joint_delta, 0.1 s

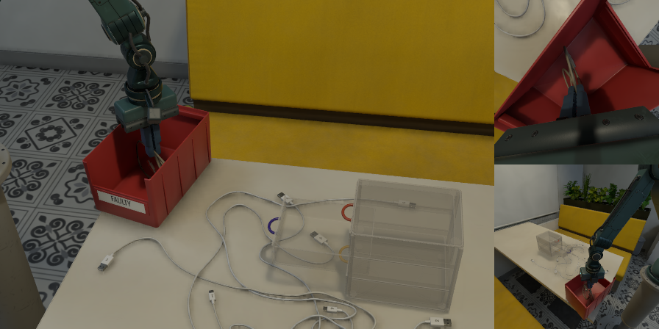R joints 10 34 129 0 18 80, 343 -62 90, -1 0 -100, -100 1 1, 3. Camera -55 -1072 888, 41 67 -62, 84 -55 -4

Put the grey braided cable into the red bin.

R475541463499494525497
